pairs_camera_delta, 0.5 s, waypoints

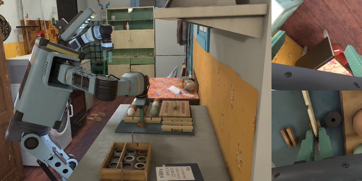R 35 152 1408, 4 97 25, 17 -25 95, 9. L -200 -221 1834, 3 97 25, -42 -22 88, 110. Base. Camera 540, -3 -97 -25

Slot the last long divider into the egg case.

R: position x=-1 y=-13 z=-4 grip=-9 | L: position x=+0 y=+0 z=+0
